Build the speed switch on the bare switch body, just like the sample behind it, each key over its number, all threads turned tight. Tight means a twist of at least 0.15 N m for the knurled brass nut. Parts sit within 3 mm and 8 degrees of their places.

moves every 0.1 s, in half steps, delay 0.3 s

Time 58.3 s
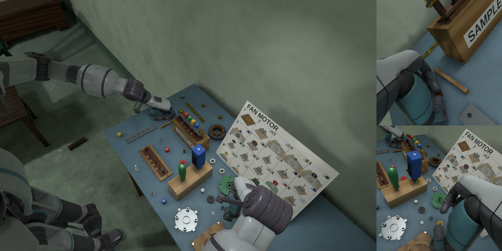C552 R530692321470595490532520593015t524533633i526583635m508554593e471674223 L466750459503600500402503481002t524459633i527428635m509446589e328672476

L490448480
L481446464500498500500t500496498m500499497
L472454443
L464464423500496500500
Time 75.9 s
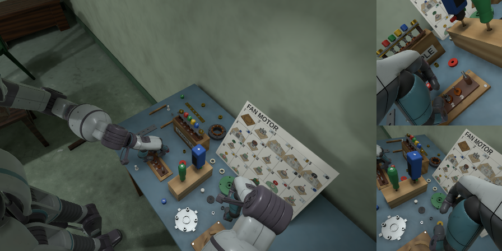C552 R530692321470595490532520593015t524533633i526583635m508554593e471673223 L460738395505600503408506461007t524461633i527422636m509446593e338701449

L506512595497536505500e469418574
L505534582497530505500
L502548566498524503500
L501548543497516500500
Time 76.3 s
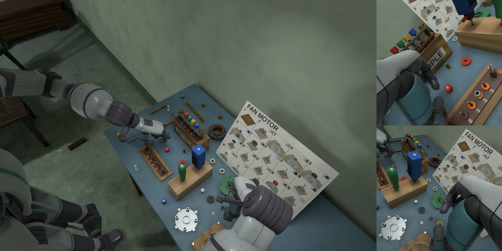C552 R530692321470595490532520593015t524533633i526583635m508554593e471673223 L461733412502600502402502482007t524461633i527422636m509446593e335687465

L501542526497510500500
L501524513
L501510506
L500502500
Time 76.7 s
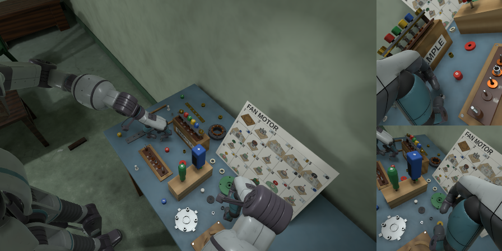C552 R530692321470595490532520593015t524533633i526583635m508554593e471674223 L462742423500600500400500497007t524461633i527422636m509446593e331678472

hold
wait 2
L503504500
L507506500
L508510499
